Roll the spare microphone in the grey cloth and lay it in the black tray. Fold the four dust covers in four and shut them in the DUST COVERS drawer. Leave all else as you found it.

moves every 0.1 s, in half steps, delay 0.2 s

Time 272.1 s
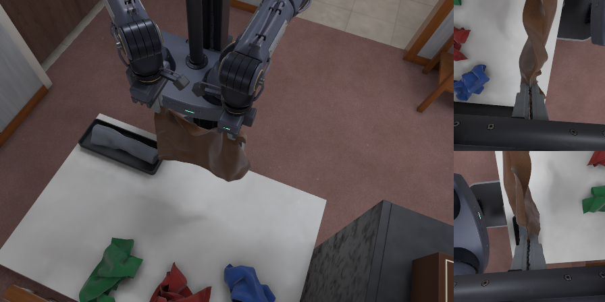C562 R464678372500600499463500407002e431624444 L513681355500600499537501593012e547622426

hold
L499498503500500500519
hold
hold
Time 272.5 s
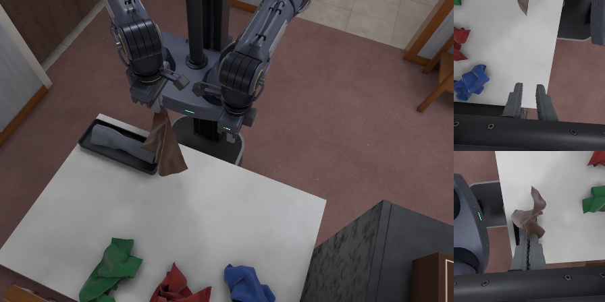C562 R464678372500600499463500407002e431624444 L513681355500600499537501593033e547622426

hold
L505492502
L516480498
L531470490
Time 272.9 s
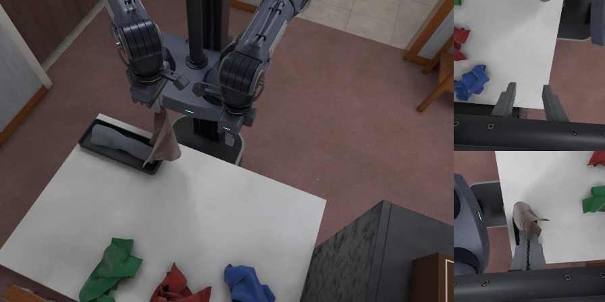C562 R464678372500600499463500407002e431624444 L514680355500600500537500593038e547622426

L540468487
L540480487503500507500
L532498489508500520500
L529518491512500532503
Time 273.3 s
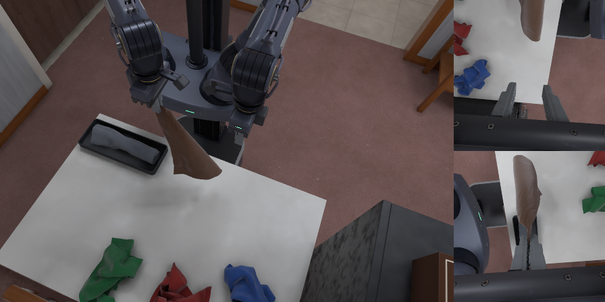C562 R464678372500600499463500407002e431624444 L521675352498600500537501593038e547622426

L526534490514500535500
L523544489514500535500
L522554489514500535500e472502455
L519560493514500535500e470506445
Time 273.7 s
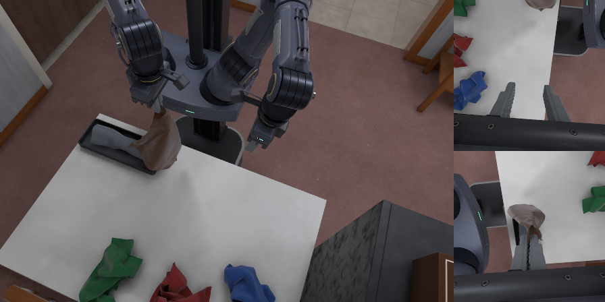C562 R464678372500600499463499407002e431624444 L527681349475596510537500593041e544623422

L515562494513500538500
L511562496513500538503
L507560497515500537500
L498554501514500535500
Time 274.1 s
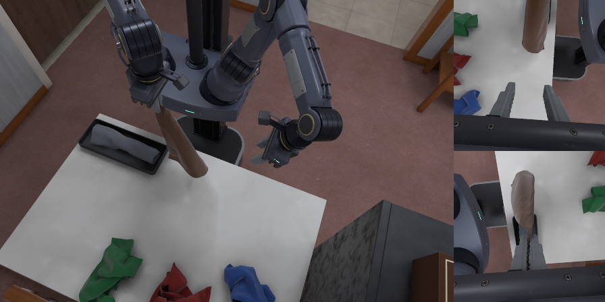C562 R464678372500600499463499407002e431624444 L530694347451585519537501593044e539625409

L494550500513500534500
L491546504513500534500
L491548504513500534500
L490546502513500534500
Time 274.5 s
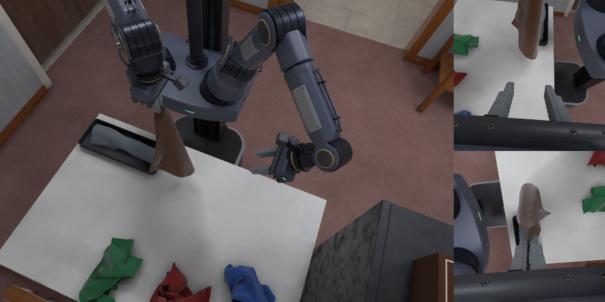C562 R464678373500600499463499407002e431624444 L530705347431568527537500593044e539632395

L490546502513500534500
L488546503513500534500e533556448
L486546503513500534500e543558457
L484546504513500534500e547564460
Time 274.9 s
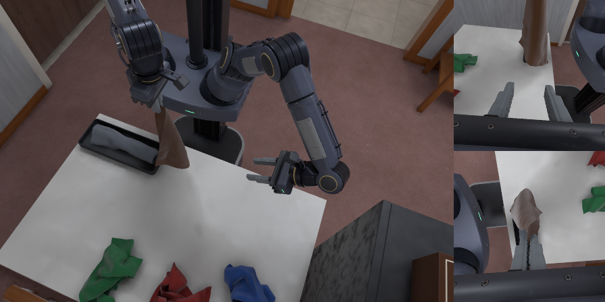C562 R464678372500600499463500407002e431624444 L528715346418546533537500593044e543643383

L484548504513500534500e545570461
L481546505513498534500e544572465
L479546506513498534500e548576470
L483536505510500526500e541564479
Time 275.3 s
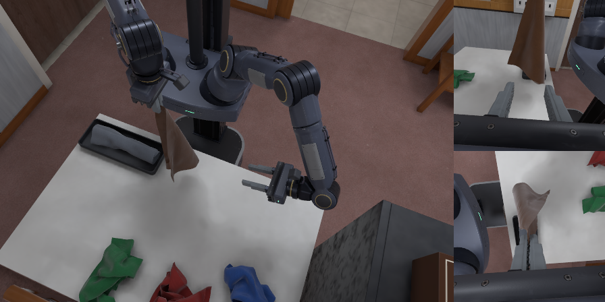C562 R464678372500600499463500407002e431624444 L525725347409522536537500593044e553656375

L491518504505500513500
hold
hold
hold
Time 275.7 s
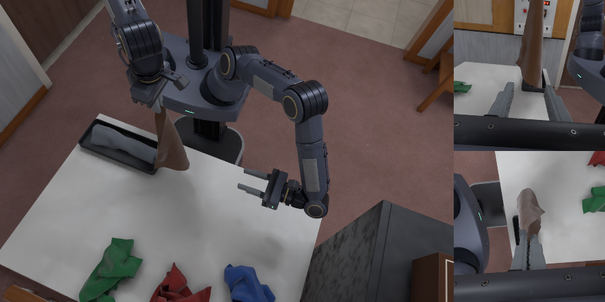C562 R465678372500600499463500407002e431624444 L523730347407509537537500593044e558664372

hold
hold
hold
hold
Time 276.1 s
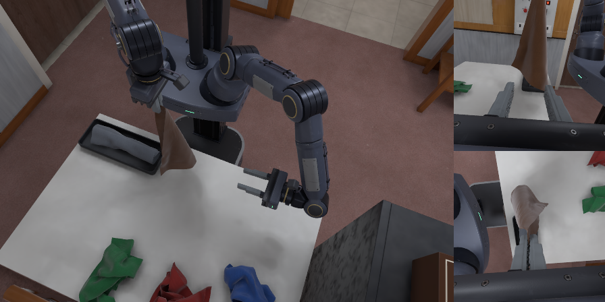C562 R464678372500600499463500407002e431624444 L523730347407509536537500593044e558664372

hold
hold
hold
hold
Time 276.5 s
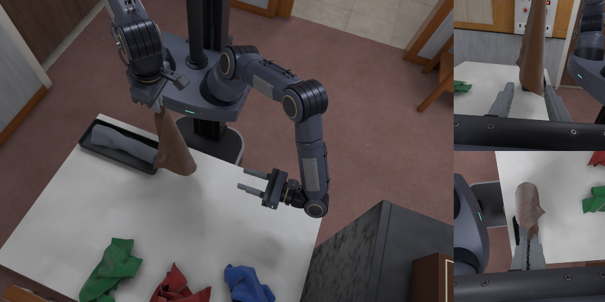C562 R464678372500600499463500407002e431624444 L523730347407509536537500593044e558664372

hold
hold
hold
hold
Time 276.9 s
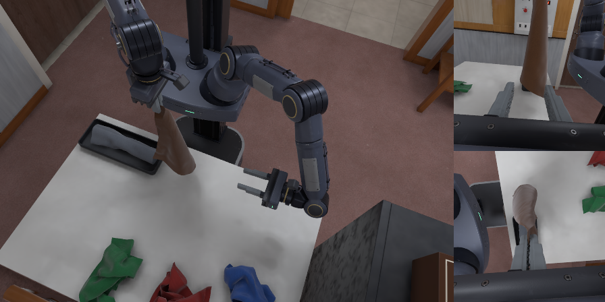C562 R464678372500600499463500407002e431624444 L523730347407509536537500593044e558664372

hold
hold
hold
hold
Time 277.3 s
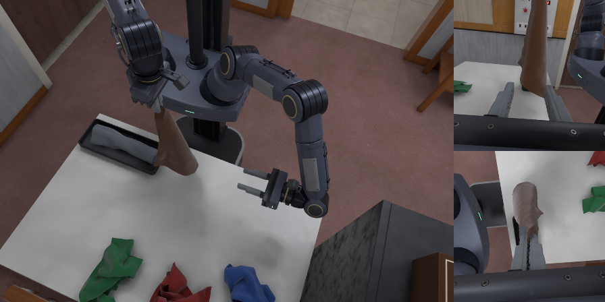C562 R464678372500600499463500407002e431624444 L523730347407509536537500593044e558664372

hold
hold
hold
hold
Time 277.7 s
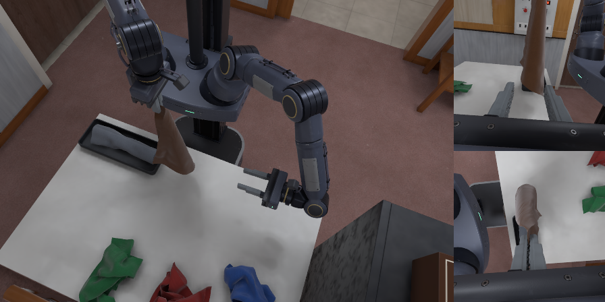C562 R464678372500600499463500407002e431624444 L523730347407509536537500593044e558664372

hold
hold
hold
hold
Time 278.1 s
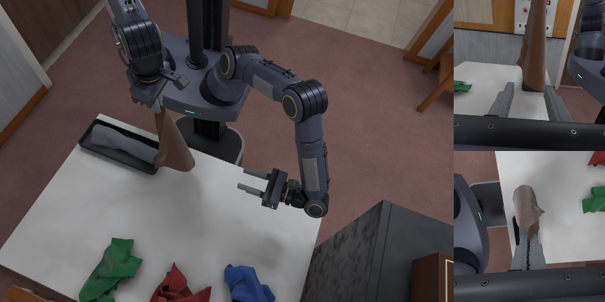C562 R464678372500600499463500407002e431624444 L523730347407509536537500593044e558664372

hold
hold
hold
hold
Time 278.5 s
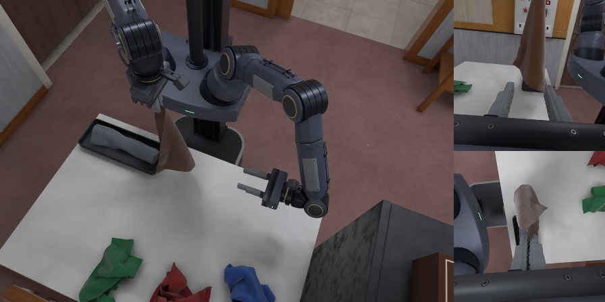C562 R464678372500600499463500407002e431624444 L523730347407509536537500593044e558664372

hold
hold
hold
R498498507500488500500 L492500507501504502500
R499496509500476500500 L487500511501506502500e507504502
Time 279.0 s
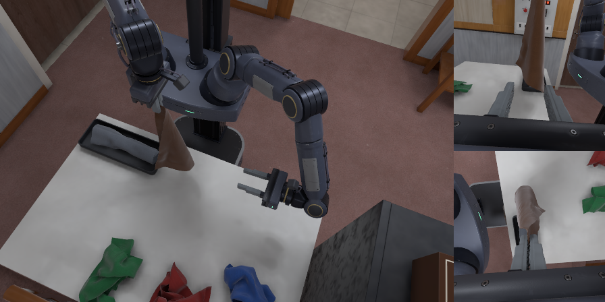C562 R464678372500600499463500407002e431624444 L523730347407509536537500593044e558664372

R499496509500470500500 L484502513500508500500e510504503
R499496509500470500500 L486502514500508500497e507504502
R500498511500470500500 L484502513500508500500e504506499
R500496511500470500500 L484502513500508500500e504506499
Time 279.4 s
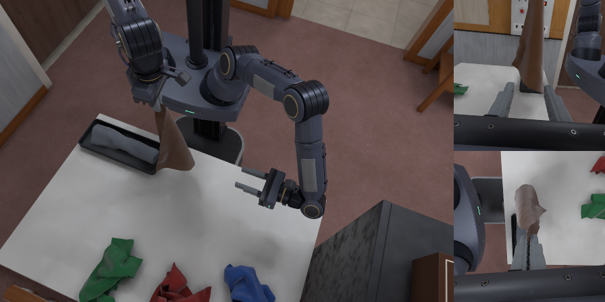C562 R465678373500600500478500403002e429624444 L520731349409509540541500591044e559665373

R499496509500470500500 L485502512500508500500e504506499
R499496509500470500500 L486502514500508500500e506508498
R499496509500470500500 L486502514500508500500e506506500
R500496511500470500500 L484502513500508500500e506506500
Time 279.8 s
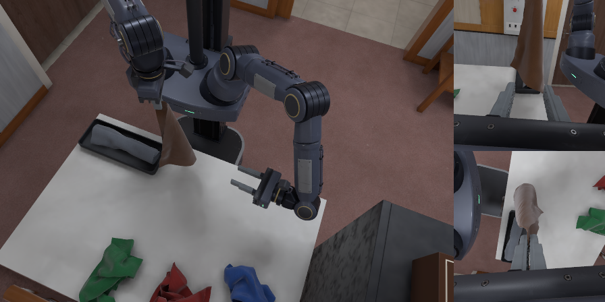C562 R465677375500600500499500400002e428624445 L517731351411508546546500589041e560666373

R499496509500470500500 L484502513500508500500e504508499
R501496508500470500500 L485502512501508502500e504508499
R499496509500470500500 L486502514501508502500e504508499
R499496509500470500500 L485502512500506500500e504506499
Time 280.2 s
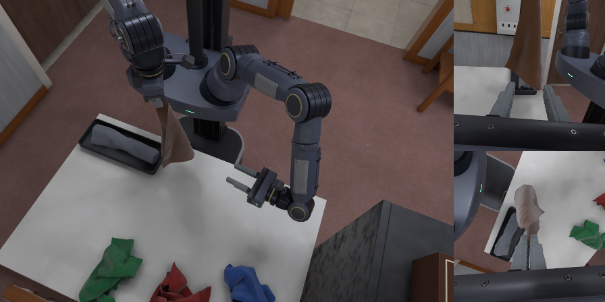C562 R465677376500600500520500402002e427624445 L514732353414508551551500586041e561667373

R500496511500470500500 L484502513500508500500e504508499
R499496509500470500500 L484502513500508500497e504508499
R499496509500470500500 L485502512500508500500
R502496510499470498500 L486502514500508500500
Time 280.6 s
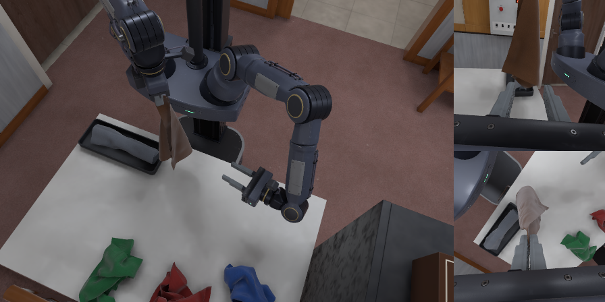C562 R465676377500600500541500409002e426624445 L512733355417507555556500583041e562668372

R500496511499472498500 L484502513500508500500
R499496509500470500500 L484502513500508500500
R499496509498470501500 L484502513501508502500
R501496508498470501500 L486502514501508502500
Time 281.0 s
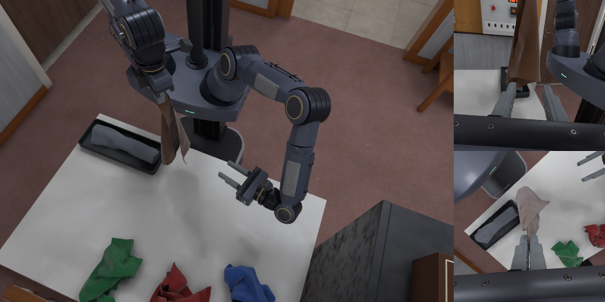C562 R465676379501600500559500419002e424623445 L509734357420507560560499580038e560669371

R500496511500470500500 L486502514500508500500
R499496509500470500500 L485502512498508501500
R499496509500470500500 L485502512500508500500
R499496509500470500500 L485502512500508500497
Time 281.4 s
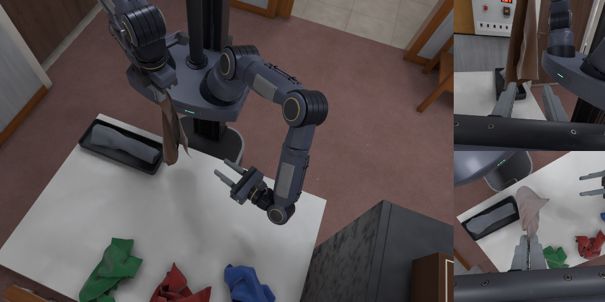C562 R466675380500600500575500434002e423623446 L506734359424506564564500576038e558670370

R499498509500470500500 L485502512500508500497
R500498511500470500500 L484502513500506500500
R500496511500470500500 L484502515500506500500
R500496511500470500500e501498504 L486502514500508500500
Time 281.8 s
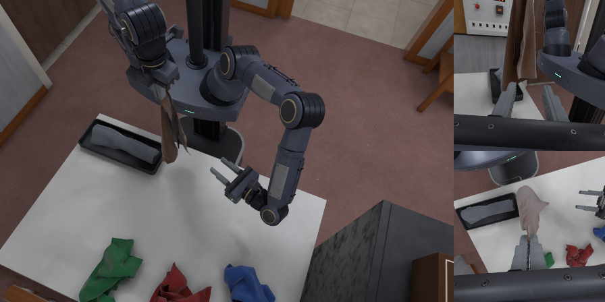C562 R466675381500600500587500451002e422623446 L503735361427505569569500573036e556671369

R499496509500470500500 L485504512500508500500
R501496508500470500500 L485504512500508500500
R499496509500472500500 L485502512501508502500
R500496511500472500500 L485500512501508502500
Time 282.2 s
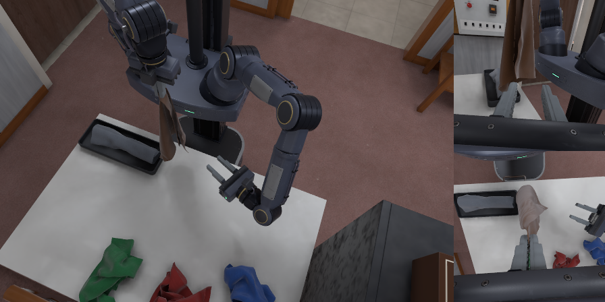C562 R466675382500600500596500471002e421623447 L500736363431505572572500569035e555671367

R499496509500470500500 L485502512500508500500
R501496508500468500500 L485502512500508500497
R499496509499470498500 L485502512500508500500
R499496509499472498500 L485502512500508500500
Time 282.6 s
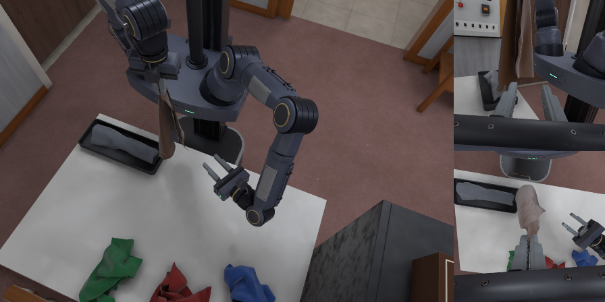C562 R466674383500600500600500491002e420623447 L497737365435504576576500565035e552673366

R500496511500472500500 L486502514500508500500
R499498509500472500500 L485502512500506500500
R500498506500480500500 L490502508500504500500
hold
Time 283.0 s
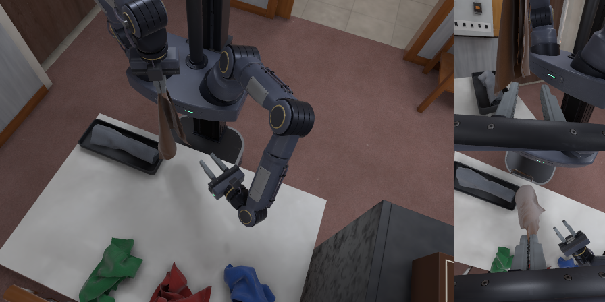C562 R467673385500600500599500512002e419623447 L495738368440504580580500560032e550673365

hold
hold
hold
hold
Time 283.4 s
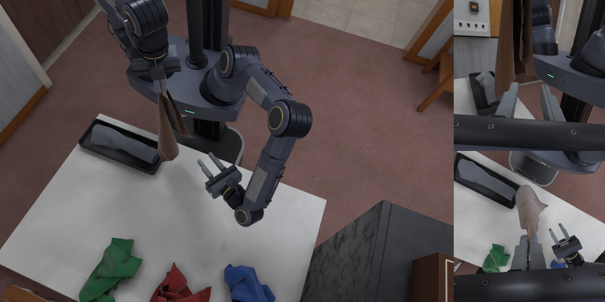C562 R467673385500600500598500518002e419623447 L494738368441504580580500559032e550674364

hold
hold
hold
hold
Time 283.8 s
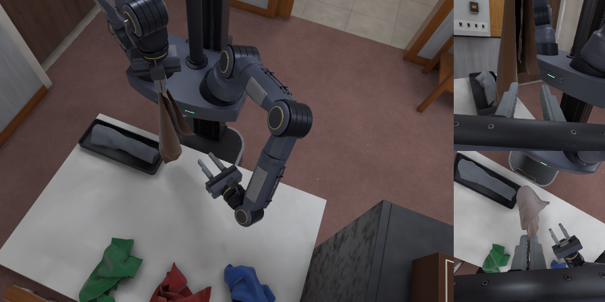C562 R467673385500600500598500518002e419623447 L494738368441504580580500559032e550674364

hold
hold
hold
hold
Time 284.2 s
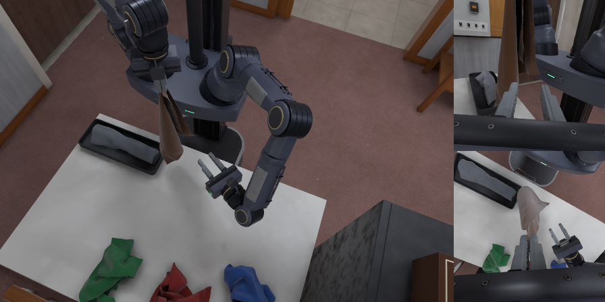C562 R467673385500600500598500518002e419623447 L494738368441504580580500559032e550674364

hold
hold
hold
hold
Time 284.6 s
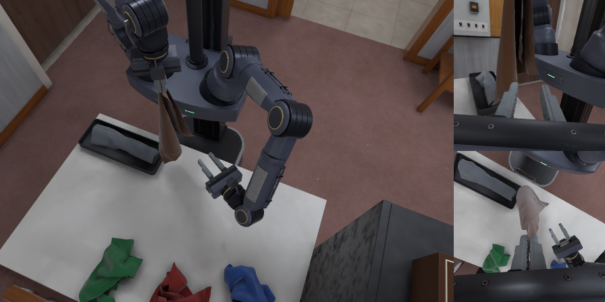C562 R467673385500600500598500518002e419623447 L494738368441504580580500559032e550674364

hold
hold
hold
hold
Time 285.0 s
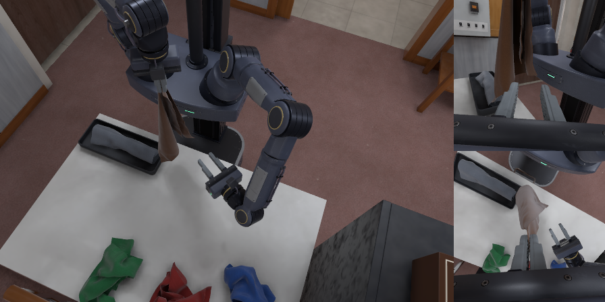C562 R467673385500600500598500518002e419623447 L494738368441504580580500559032e550674364

hold
hold
hold
hold
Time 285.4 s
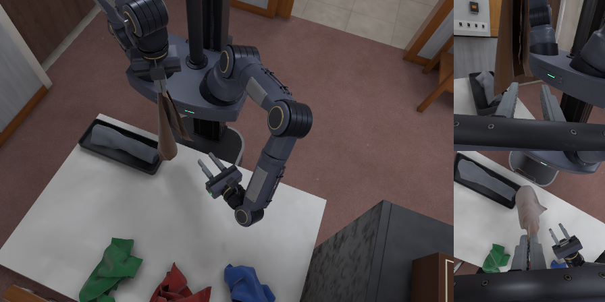C562 R467673385500600500598500518002e419623447 L494738368441504580580500559032e550674364

hold
hold
hold
hold
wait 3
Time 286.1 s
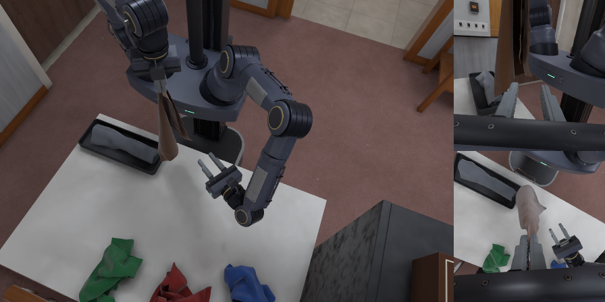C562 R467673385500600500598500518002e419623447 L494738368441504580580500559032e550674364

hold
hold
hold
hold
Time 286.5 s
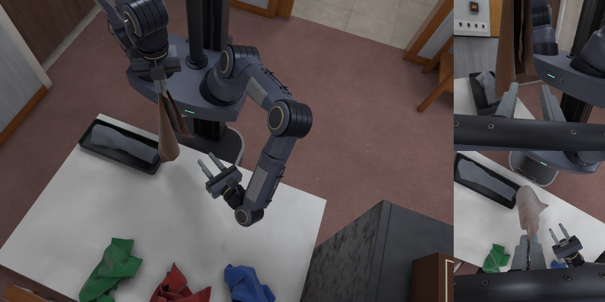C562 R467673385500600500598500518002e419623447 L494738368441504580580500559032e550674364

hold
hold
hold
hold
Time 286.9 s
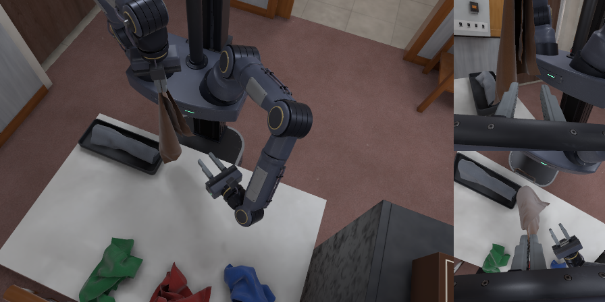C562 R467673385500600500598500518002e419623447 L494738368441504580580500559032e550674364

L505490524500486494500
L509484546501474487500
L512482558502466482500
L510486552502464482500
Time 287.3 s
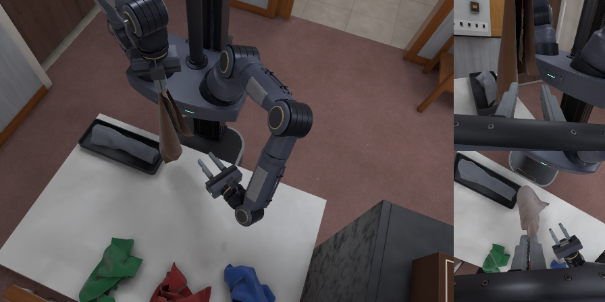C562 R467673385500600500598500518002e419623447 L495737370436505577577498564032e553668368

L507490545500464483500e522438551
L503492540500466483500
L499494537500466485500
L496496534502466484500
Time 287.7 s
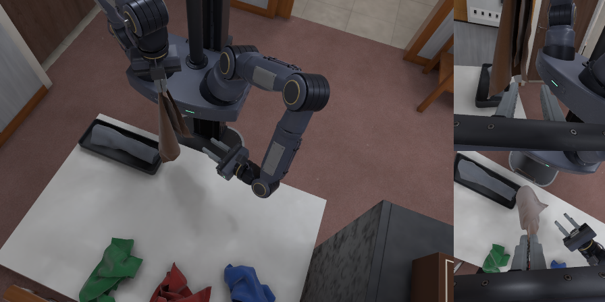C562 R467673385500600500598500518002e419623447 L497735380420513559558489581032e558655379

L493498526502466482500
L491498521502466482500
L489500515502466482500
L485502512500468485500
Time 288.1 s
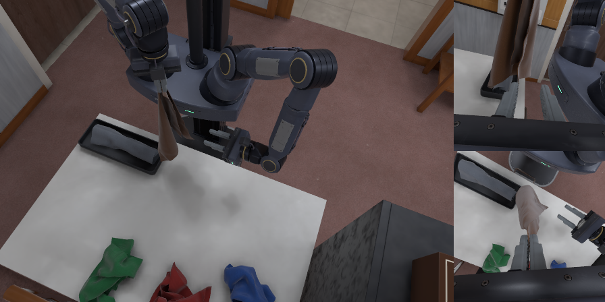C562 R467673385500600500598500518002e419623447 L496734386410523538534482592032e561646389

L478504511500480489500
L472506511
L462508513
L455512516500500500500
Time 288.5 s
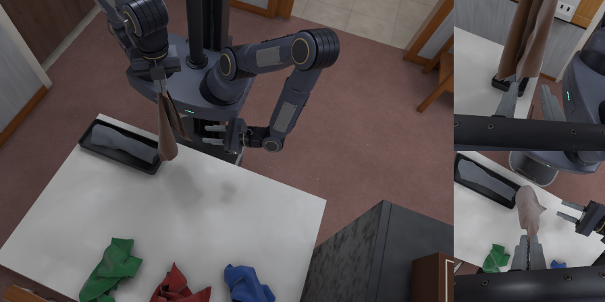C562 R467673385500600500598500518002e419623447 L492735388407531522516479597032e560642393

L448516514
L447518512
L464512508
L486504503
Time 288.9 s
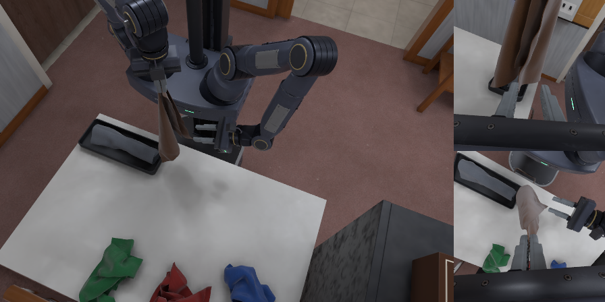C562 R467673385500600500598500518002e419623447 L483738391407531522516479596032e559646387

hold
hold
hold
hold
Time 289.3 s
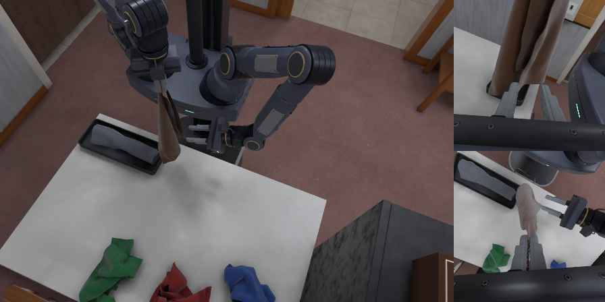C562 R467673385500600500598500518002e419623447 L480739391407531522516479597032e559647386

hold
hold
hold
hold
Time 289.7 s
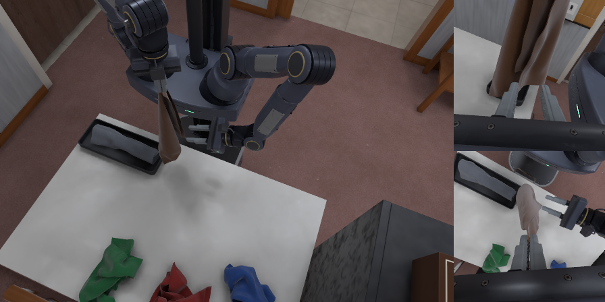C562 R467673385500600500598500518002e419623447 L480739391407531522516479597032e559647386

hold
hold
hold
hold
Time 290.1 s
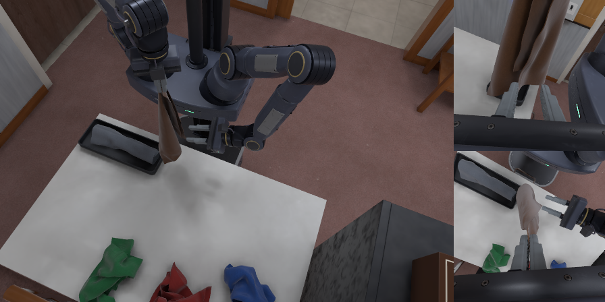C562 R467673385500600500598500518002e419623447 L480739391407531522516479597032e559647386

hold
hold
hold
hold
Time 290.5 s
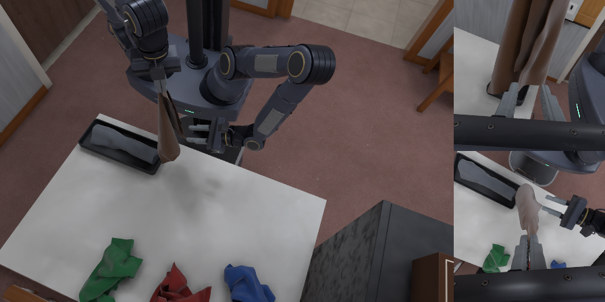C562 R467673385500600500598500518002e419623447 L480739391407531522516479597032e559647386

hold
hold
L504498499500500500503
L511496496500500500504
L516494492
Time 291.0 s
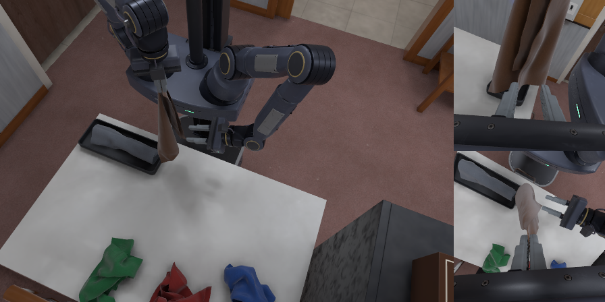C562 R467673385500600500598500518002e419623447 L480739391407531522516479596032e559647386

L516494492498500501506
L516494492
L514496492
L516496492
